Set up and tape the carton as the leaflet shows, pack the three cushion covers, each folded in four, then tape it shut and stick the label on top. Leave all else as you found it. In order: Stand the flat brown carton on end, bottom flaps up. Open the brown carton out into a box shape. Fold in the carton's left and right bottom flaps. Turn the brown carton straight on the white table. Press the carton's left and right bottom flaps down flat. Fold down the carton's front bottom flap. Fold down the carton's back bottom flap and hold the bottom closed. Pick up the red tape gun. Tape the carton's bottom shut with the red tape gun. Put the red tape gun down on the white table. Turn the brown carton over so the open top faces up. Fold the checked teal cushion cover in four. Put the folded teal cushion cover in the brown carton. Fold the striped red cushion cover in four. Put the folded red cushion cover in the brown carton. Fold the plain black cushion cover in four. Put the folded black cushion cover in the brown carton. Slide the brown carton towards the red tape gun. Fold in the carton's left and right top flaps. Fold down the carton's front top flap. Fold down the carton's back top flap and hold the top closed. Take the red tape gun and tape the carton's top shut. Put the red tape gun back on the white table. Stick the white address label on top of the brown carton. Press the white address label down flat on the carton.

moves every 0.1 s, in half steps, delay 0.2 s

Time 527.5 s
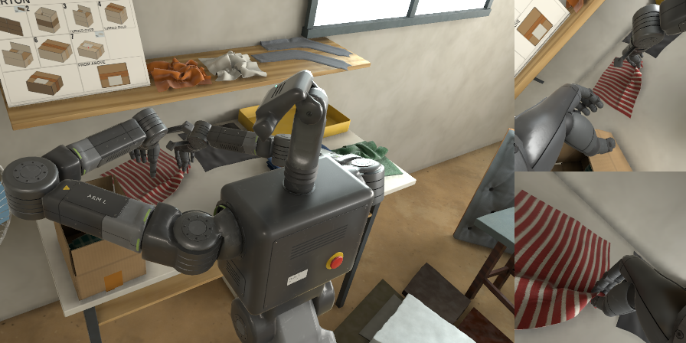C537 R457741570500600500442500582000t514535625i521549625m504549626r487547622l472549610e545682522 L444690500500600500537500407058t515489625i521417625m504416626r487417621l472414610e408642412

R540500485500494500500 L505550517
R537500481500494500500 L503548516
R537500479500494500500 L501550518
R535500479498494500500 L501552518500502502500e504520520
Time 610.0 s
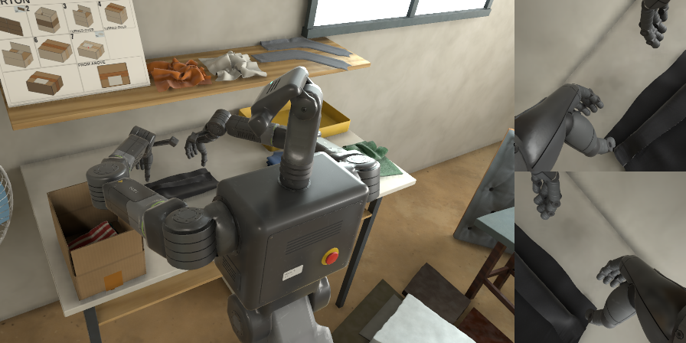C537 R469738579503600498427504568056t515511625i521582626m504582625r487583622l472585609e557679531 L428738554501600496529496404056t515488624i521418625m504418625r488418621l472415609e429673455

R509496492500500502500t500503500i500497500m500497500r500497500l500497500 L507498495502500502500t500497500i500503500m500503500r500503500l500502500
R516496485499500504500t500509500i500492500m500491500r500492500l500491500 L512498490503500504500t500491500i500508500m500508500r500508500l500507500
R519498482499500504500t500512500i500488500m500488500r500488500l500488500 L514498485501500504500t500488500i500512500m500512500r500512500l500511500
R517500483499502504500t500511500i500487500m500488500r500488500l500488500 L514498487501500504500t500489500i500512500m500512500r500512500l500510500
R515500483499500504500t500511500i500488500m500488500r500488500l500488500 L512498488501500504500t500490500i500513500m500512500r500512500l500511500
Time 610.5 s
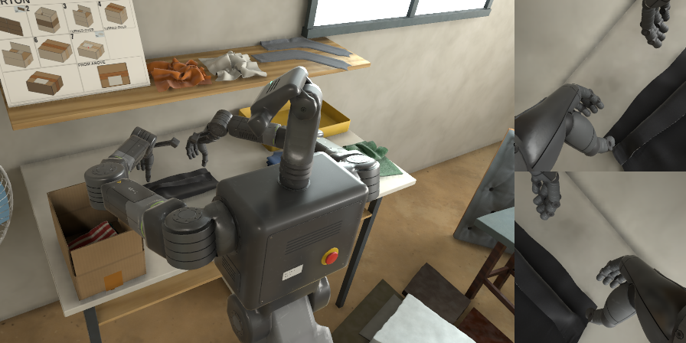C537 R470738578502600497427503568049t515515625i521578626m504578625r487579622l472581609e560680532 L429738553500600498529498404049t515485624i521421626m504421625r488421621l472418610e428673454

R515498483499500504500t500510500i500493500m500495500r500495500l500495500 L512500488501500504500t500491500i500506500m500505500r500505500l500510500e495494495
R517498483t500504500i500496500m500495500r500495500l500495500 L514500485t500496500i500505500m500505500r500505500l500505500
R517500483498500502500i500498499m500499499 L514498485503500504500t500496500l500503500
R515502483499500504500t500504498i500496498m500496499 L514500485t500497499i500504499
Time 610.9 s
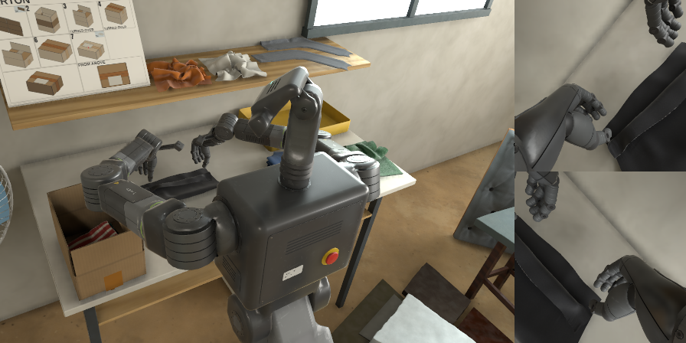C537 R474738575498600497427501568018t515530625i521563626m504564626r487565622l472566609e567682533 L432738551497600498529499404020t515470625i521436626m504436625r488435622l472434610e426672451

R515500481t500502500i500499500m500499500e523500502 L512500486501500504500t500498500i500501500
R515500481500500502500e521498502 L511502484
R513500481500500502500i500502501 L513502483500500502500i500499500
R515504481501500504500i500501500 L511504482500500502500
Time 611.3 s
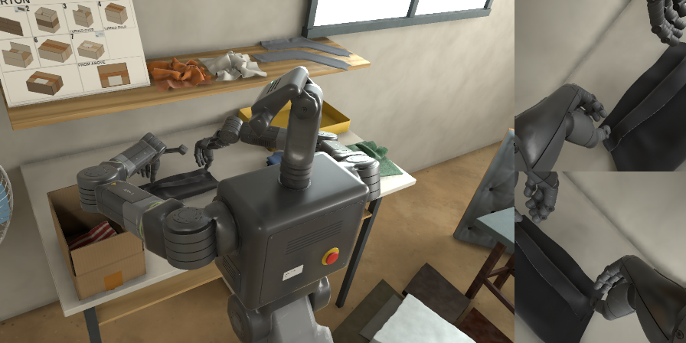C537 R477738571496600496427500569013t515532624i521560625m504561625r487562622l472564609e573682533 L434738548494600499529501404014t515468624i521439625m504438625r488438622l472436610e424672450

R513504481 L511502482502500502500
R513504481500500502500 L511504482502500502500
R511506480500500502500 L513506483502500502500
R511510482500500502500 L511508484502500502500
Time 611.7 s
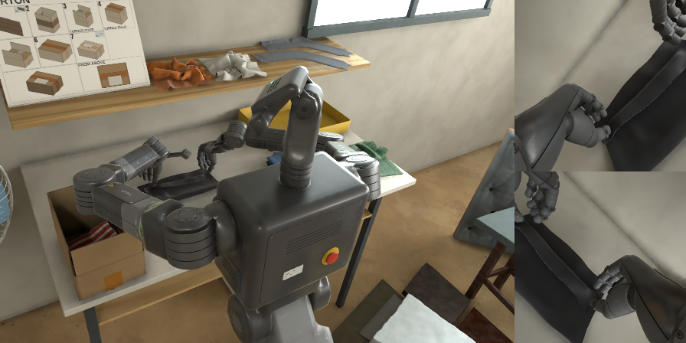C537 R479739568494600497427498569014t515532625i521561625m504561625r487562622l472564609e577683533 L436739545493600500529502404015t515468625i521439625m504438625r488438622l472436610e423673448

R509510484502500502500 L509510482
R509510484502500502500 L509510482502500500500
R510510486502500502500 L509510484504500499500
R506504491 L506506491
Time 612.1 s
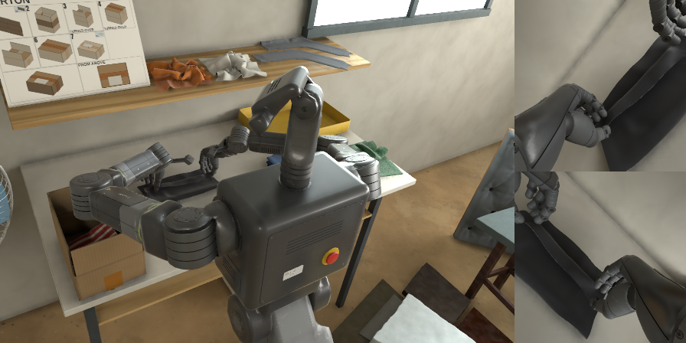C537 R481741564492600498427496569014t515532625i521561625m504561625r487562622l472564609e580685532 L438741542492600501529504404015t515468625i521439625m504438625r488438622l472436610e421675445

R501500496
hold
hold
R502504498 L500504498
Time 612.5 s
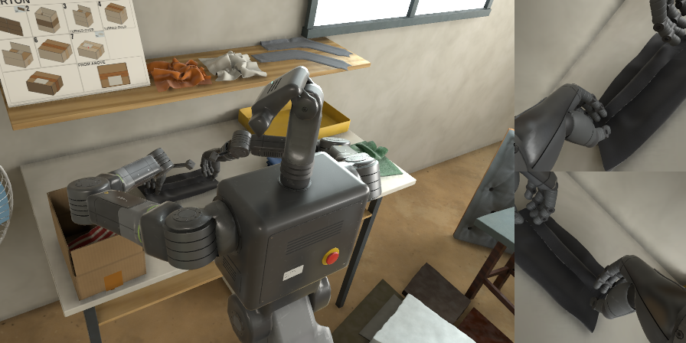C537 R482743563492600499427495569014t515532625i521561625m504561625r487562622l472564609e582686531 L439743540492600503529505405015t515468625i521439625m504438625r488438622l472436610e421676444

R502508498 L500508498
R500512498 L502512498
R500512500 L502512498
R502514500 L500514498
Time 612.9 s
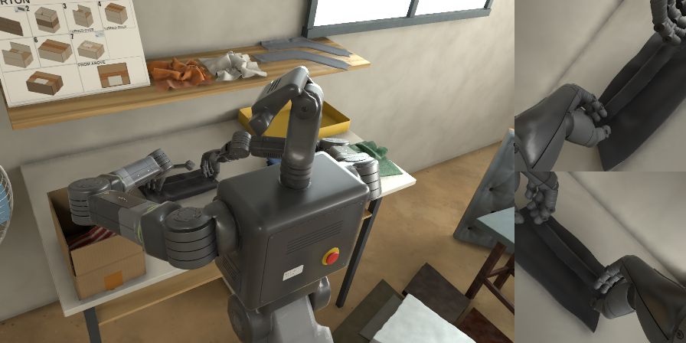C537 R482744563492600498427495569014t515532625i521561625m504561625r487562622l472564609e582687531 L439744540492600503529505404015t515468625i521439625m504438625r488438622l472436610e421677444

R502510498 L500512498e503500506
R500506498
hold
R502504498 L500504498
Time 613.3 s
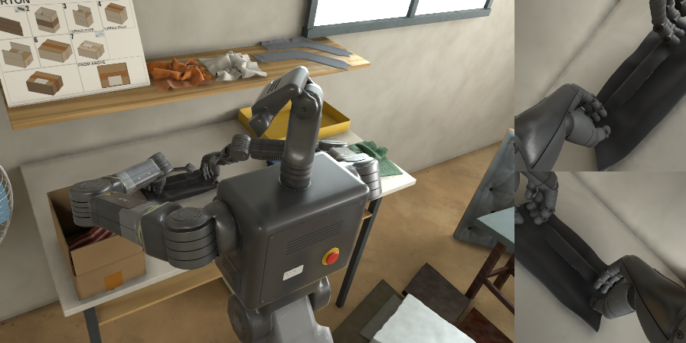C537 R482747563492600499427495569014t515532625i521561625m504561625r487562622l472564609e581688531 L439747540492600503529505404015t515468625i521439625m504438625r488438622l472436610e421678444

hold
Rt500498500i500502500m500503501r500502500l500503500 L500504498t500503500i500497501m500498500r500497500l501497500
R500504500t500491499i500508500m500510501r500508500l500508500 L498504500t500509499i500491500m500491499r500492500l501492500
R498504500t500483499i500513500m501517500r500513500l500512500 L498504502t500517499i500483500m500483499r500490500l501489500
R496502503t500476499i500516500m501525500r500512500l500513500 L498504502498500500500t500524499i499476499m500482500r500489500l500486500
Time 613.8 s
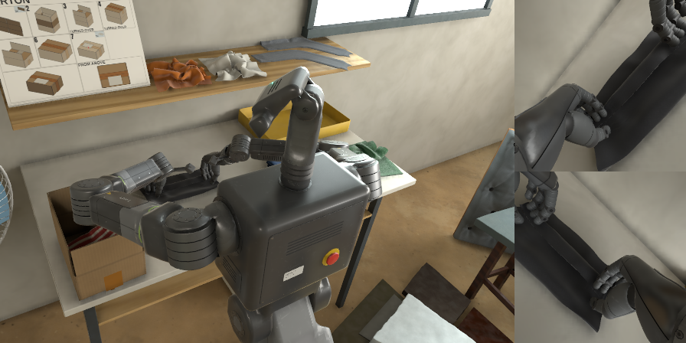C537 R482747563492600499427495568015t515532625i521562625m504561625r487562622l472564609e581688531 L439747540492600503529505404015t515468625i521438625m504438625r488438622l472435610e422678444

R496502503t500477499i500512500m501522500r500512500l501510500 L498502502t500523499i499479498m500489500r500488500l500489499
R496502503t500480499m500516499r500507500l501507500 L498502502t500519499l500493499
R498502502m499508500l500504500 L498502502t499507500i501500500r500497500l500499500
R498500502500500498500t499501501i500496500m499500501r500497500l500497500 L496502503t499492501i501509501m500502500r500503500l500503500
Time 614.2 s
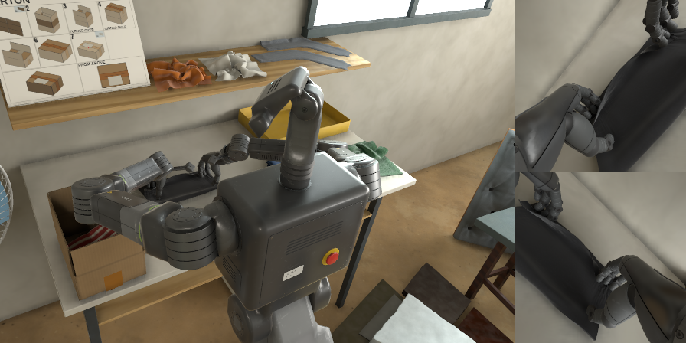C537 R481747564492600498427495569057t517512623i521580625m505586624r487579622l473581609e580688531 L439747541492600502529505404060t516490623i520412624m504419625r488422622l473418609e422677446

R498500502t499514501i500492499m499493501l500496500 L496502503t499482500i500512501m500504500
R497500505t499521500i499490499m500490500 L494502503500500500500t500477499i500511501m500505500
R497502505t499518499 L494502503t500482499i500508500m500504500r500502500l500502500
R497502505498500500500t499512499i500494500m500493500r500496500l500496500 L497500505500500500500t500492500i500505500m500504500r500504500l500505500
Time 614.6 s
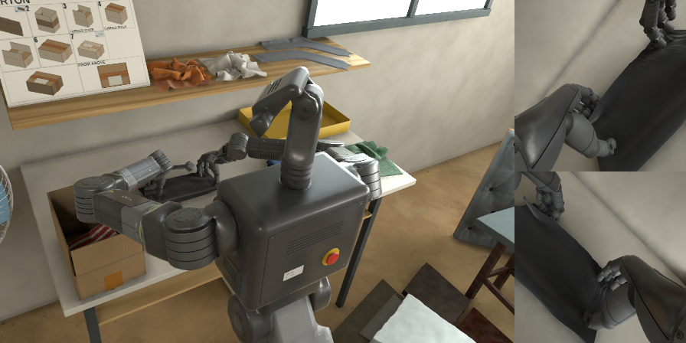C537 R481747565492600498427496569052t517514624i521575625m504586625r487578622l473579609e578688531 L439747542492600502529504404047t516483623i521421625m504421625r488423622l473421609e423677447

R497500505t499504500m500494500r500494500l500494500 L497500505t500498500i500504500m500505500r500506500l500507500
R496500503t499500500i500497500m500494500r500493500l500493500 L499500504500500500500t500501500r500507500l500506500
R496500501500500498500t500498500i500498500m500495500r500494500l500494500 L499500504t500502501m500503500l500505500
R498500500t500498500r500496500l500495500 Lt500502501r500503500
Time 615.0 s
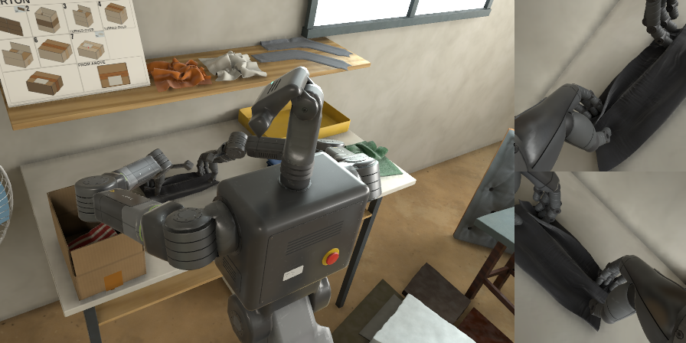C537 R480747566492600497427496569031t516528623i521568625m504579625r487573622l473575609e577688531 L438747543493600502529504404030t515472623i521427625m504426625r488427622l473426609e424677447

Rt500497501 Lt500502501r500502500l500502500
Ri500501501r500498500 Lm500501500r500502500l500502500
Lr500502500
Rl500499500
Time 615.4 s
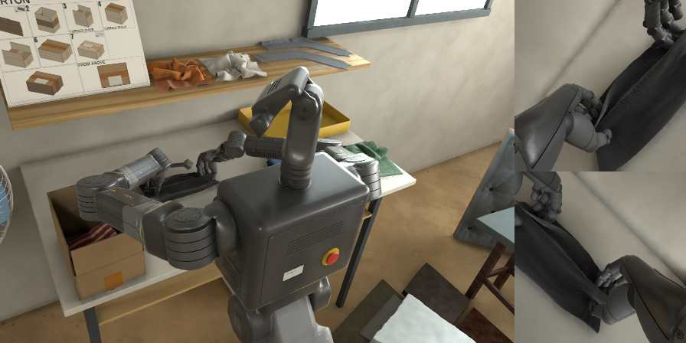C537 R479747566493600497427497568030t515525623i521566624m504575625r488567622l473569609e576688531 L438747544493600501529503404031t515475624i521429625m504429625r488432622l473430609e424677448

Rm500498500r500499500l500498500
R502500500r500499500 L500500498t500501500
R503494504 L496494499498500500500
R502488510498500498500r500499500 L492488499
R497486515e487482506 L491488504498500498500t500501500
R491488516498500498500i500499500 L490490510498500498500t500504501i500498501m500497501r500492500l500492500
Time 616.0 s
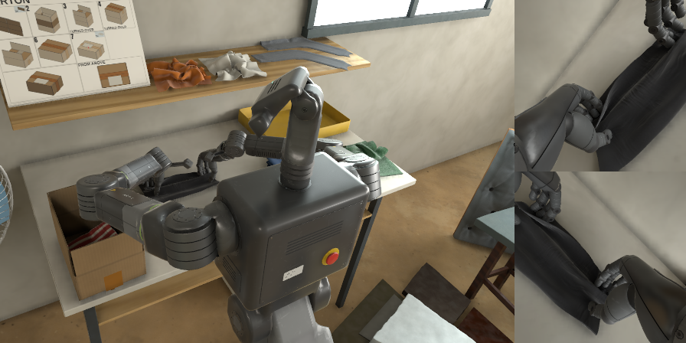C537 R479747567493600497427497569031t516524624i521566625m504574625r488565622l472567609e576688531 L437747544493600500529503404031t515476624i521429625m504430625r488434622l473432609e424677448

R489494516 L490494514498500500500t500510501i500492501m500491501r500488500l500488500
R489496516500500498500t500497500i500506500m500499501r500508500l500508500 L489496516498500500500t500510500i500491500m500490500l500487500
R491496516t500492500i500512500m500505500r500512500l500514500 L489496518m500493500r500492500
R491496516t500490500i500514500m500508500l500514500 L489496518
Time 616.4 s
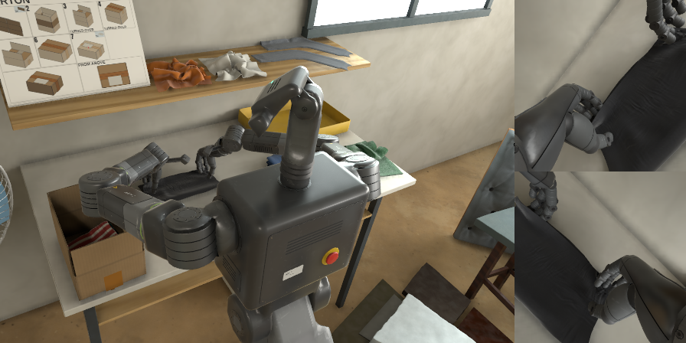C537 R477745571495600495427500568032t515523624i521567625m504573625r488567622l472569610e572685532 L434746547493600498529500404047t515484625i521422626m504422625r488423622l473420609e426676450

R489494516r500510500 L491494516500500500500
R489490516i500504500l500504499 L490492514t500501500
R488488514 L488490514
R490488514l500501500 L490488514
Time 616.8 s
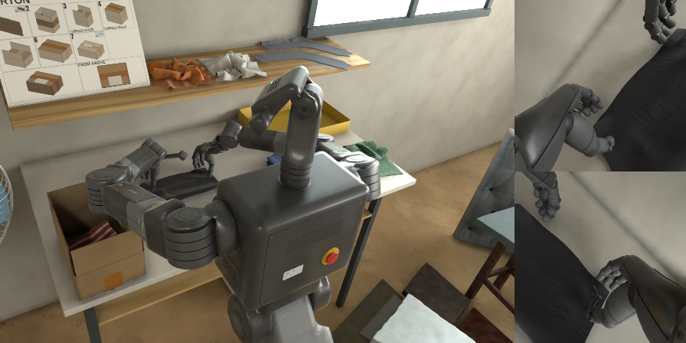C537 R475745575495600495427500569052t515514624i521580625m504581625r488579622l472582610e569684532 L432745551493600498529500404053t515487624i521419625m504419625r488419622l473417609e428676453

R492486514500500500500 L492484514
R492484512 L492482512500500500500
R492480510 L494480511
R493478507500500498500 L496478509498500500500
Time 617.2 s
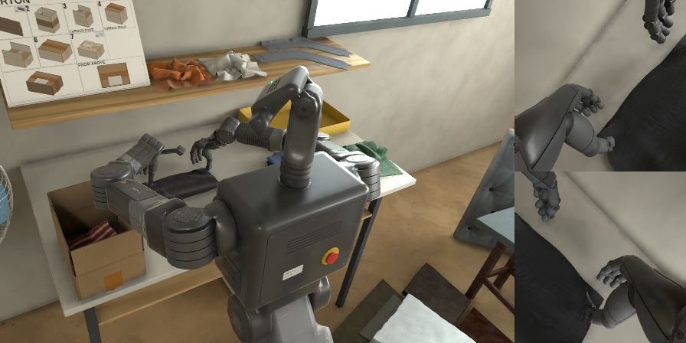C537 R473743578495600495427500568053t515513624i521581625m504581625r488581622l472584609e565683532 L430743554493600498529500404053t515487624i521419625m504419625r488419622l473417609e430675455

R497478505 L495478505
R498478502498500498500 L496480503
L500486500
R498492500 L502492500500500498500
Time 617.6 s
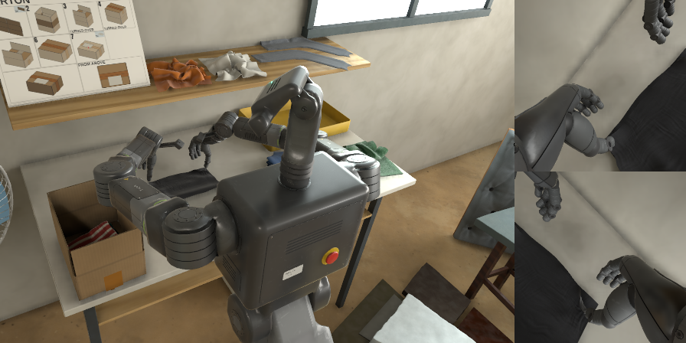C537 R472738580496600494427502568053t515513624i521581625m504581625r488582622l472584609e562680532 L429738557493600497529499404053t515487624i521419625m504419625r488419622l473417609e432673457

hold
L500498498500500500500
hold
hold
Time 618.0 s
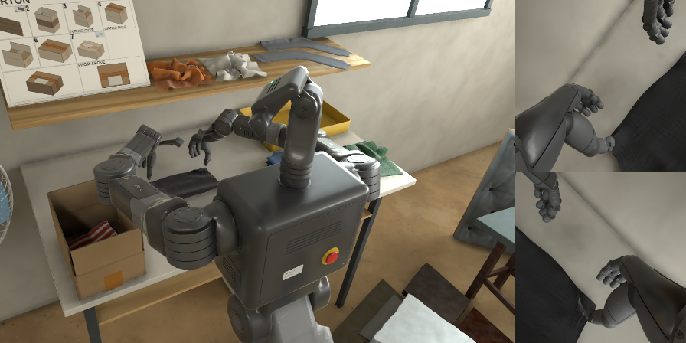C537 R471738581497600494427502568053t515513624i521581625m504581625r488582622l472584609e561680532 L429738557494600497529498404053t515487624i521419625m504419625r488419622l473417609e432673458

hold
L499498496
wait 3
R506500487506500499500
R508502478510500498500
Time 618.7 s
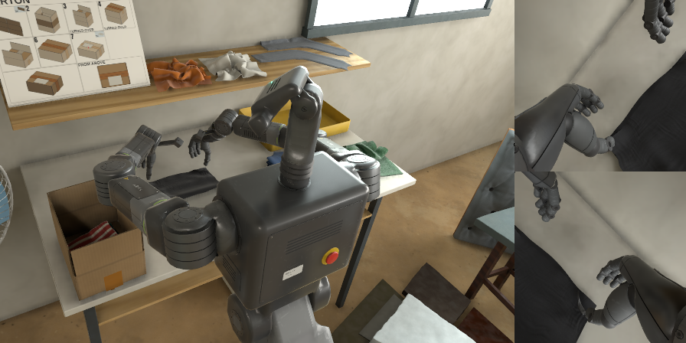C537 R471738581497600494427502568053t515513624i521581625m504581625r488582622l472584609e561680532 L428738557494600497529498404053t515487624i521419625m504419625r488419622l473417609e432673458

R509504474510500498500
R508506476510500500500
R507514481
R506518487504500499500
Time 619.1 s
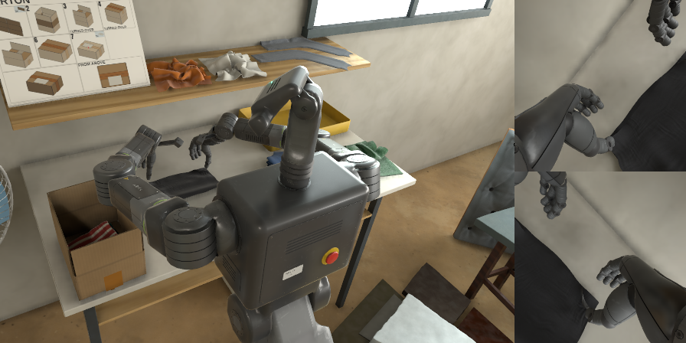C537 R473738578497600499427499568053t515513624i521581625m504581625r488582622l472584609e565681532 L428738557494600497529498404053t515487624i521419625m504419625r488419622l473417609e432673458

R505520493e500504498
R501522496
R498520500
R496516503
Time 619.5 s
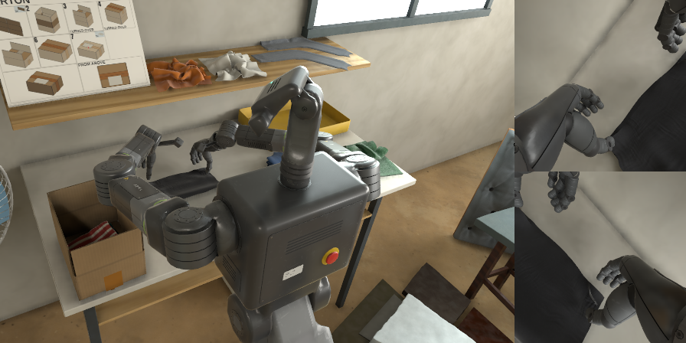C537 R474743575498600503427496568053t515513624i521581625m504581625r488582622l472584609e567683532 L428738557494600497529498404053t515487624i521419625m504419625r488419622l473417609e432673458

R494510509
R490504514
R487500519
R487498521
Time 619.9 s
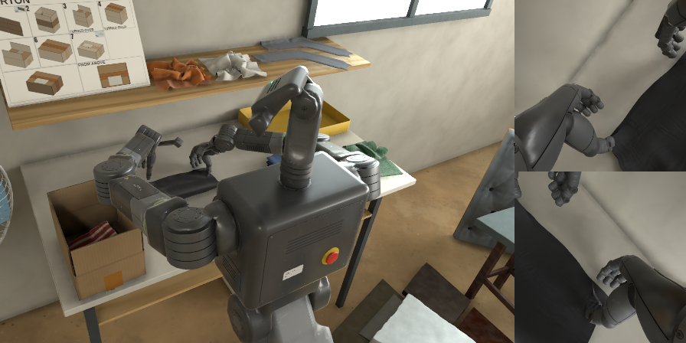C537 R473746576498600503427497568053t515513624i521581625m504581625r488582622l472584609e565684531 L428738557494600497529498404053t515487624i521419625m504419625r488419622l473417609e432673458

R489498518
R489498518
R489496520
R489496520
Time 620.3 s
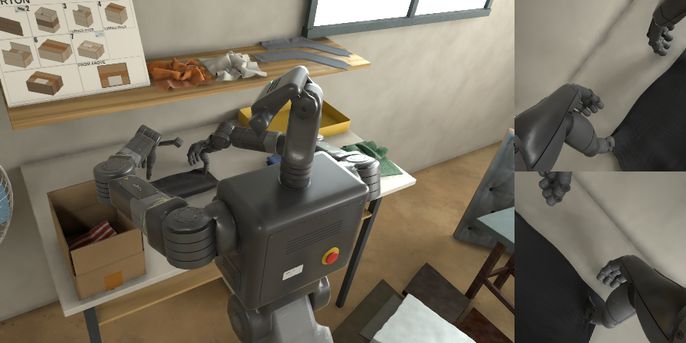C537 R470747581498600502427497568053t515513624i521581625m504581625r488582622l472584609e558683530 L428738557494600497529498404053t515487624i521419625m504419625r488419622l473417609e432673458

R491494520t499500500
R493488516
R498480513
R501476506 L502496498
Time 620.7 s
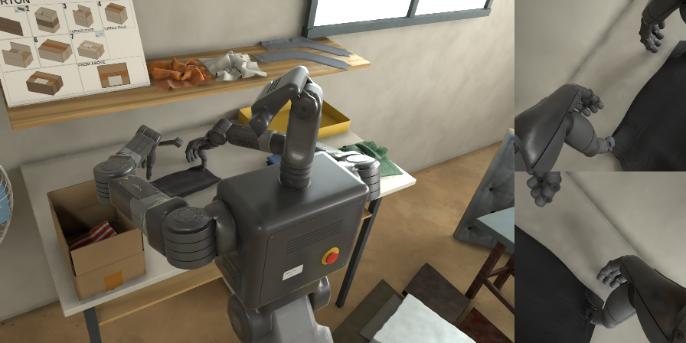C537 R468746586498600502427497568053t515513624i521581625m504581625r488582622l472584609e552682528 L428738557494600497529498404053t515487624i521419625m504419625r488419622l473417609e432673458

R504474501
R506472499
R506472497
R504474497
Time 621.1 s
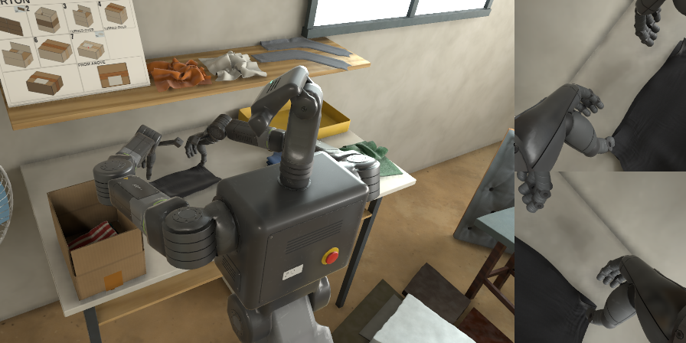C537 R468742588498600503427497568053t515512624i521581625m504581625r488582622l472584609e553680529 L428738557494600497529498404053t515487624i521419625m504419625r488419622l473417609e432673458

R504484497
hold
hold
hold
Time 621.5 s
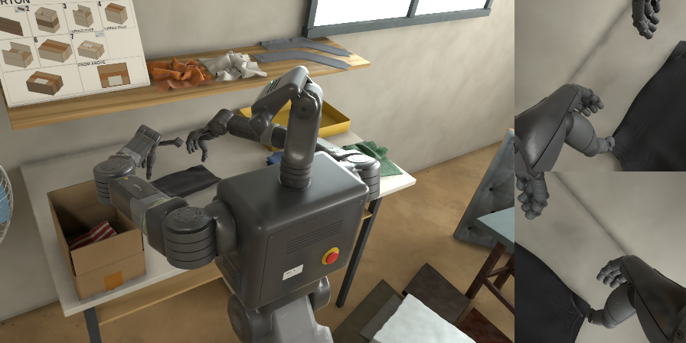C537 R468738588498600503427496568053t515512624i521581625m504581625r488582622l472584609e555679530 L428738557494600497529498404053t515487624i521419625m504419625r488419622l473417609e432673458

R507494495 L506496497500506500500t500503500i500497500m500497500r500497500l500497500
R515490491 L513492496500514500500t500507500i500493500m500493500r500493500l500495500
R524486487498498498500 L521490492502522500500t500506500i500494500m500494500e488494492
R530484484e535490514 L525488491502530500500
R532482484498498498500 L525490491502532500500l500499500
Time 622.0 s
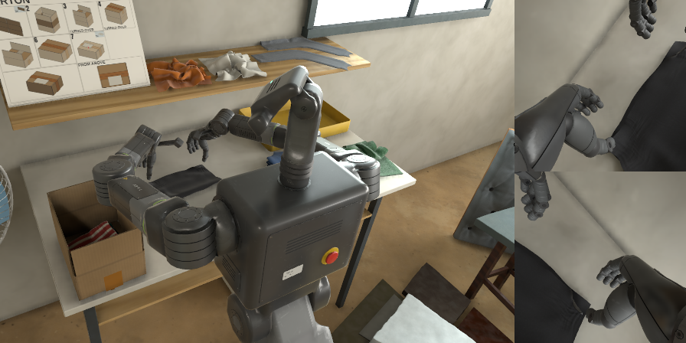C537 R470737587498600503427496568053t515513624i521581625m504581625r488582622l472584609e557679531 L429737557494600497524498403059t515490624i521416625m504416625r488416622l472414609e431672457

R532482484 L527492493502532498500l500498500
R530482484498500498500 L527494493502532498500
R530482484 L527494493500532498500
R529482482498500498500 L529496493500532498500
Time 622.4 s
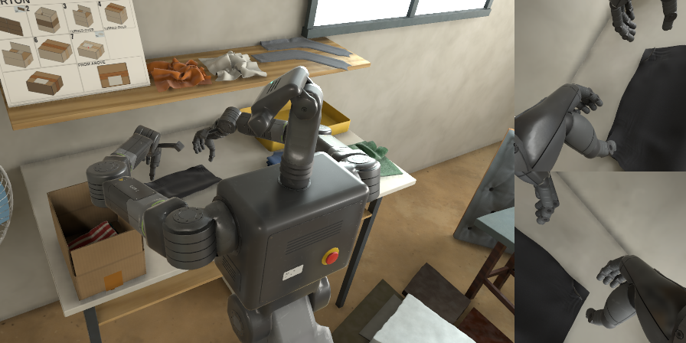C537 R476734584499600501426498567053t515513624i521581625m504581625r488582622l472584609e566677534 L435736555494600500502500400066t515494624i521413625m504413625r488412622l472411609e429672455

R531482482 L530496495502532498500
R530482484 L530498495502532500500
R526482485 L530500495500532500500
R524484486 L528500497500532500500
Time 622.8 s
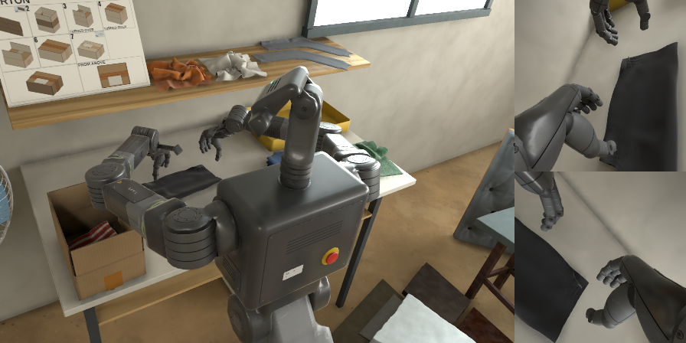C537 R483731580500600500426500568053t515513624i521581625m504581625r488582622l472584609e576676535 L441735555495600502475500403066t515494624i521413625m504413625r488412622l473411609e429674454

R522486486 L528502497500532500500
R522486486 L528504497500532500500
R520486486 L528506497500532500500
R522484486 L528506497500532500500
